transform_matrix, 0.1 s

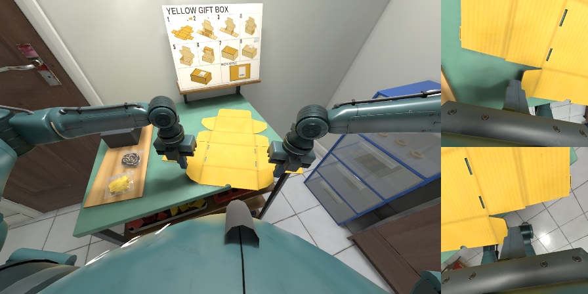R 390 -150 808, 0 8 -100, -2 -100 -8, 0. L 393 163 806, -1 -6 -100, -2 -100 6, 0. Base. Head 6 47. Camera 109 8 1217, 68 7 -73, 10 -100 0
right matrix: 1.000 -0.015 -0.001 0.390 -0.015 -0.996 0.083 -0.150 -0.002 -0.083 -0.997 0.808; gripper: 0.000
left matrix: 1.000 -0.017 -0.012 0.393 -0.018 -0.998 -0.064 0.163 -0.011 0.064 -0.998 0.806; gripper: 0.000
base: 0.000 0.000 0.000
head: 0.100 0.822

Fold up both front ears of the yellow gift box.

right matrix: 1.000 -0.015 0.000 0.389 -0.014 -0.969 0.247 -0.165 -0.004 -0.247 -0.969 0.794
left matrix: 1.000 -0.017 -0.013 0.393 -0.020 -0.973 -0.229 0.177 -0.008 0.229 -0.973 0.794
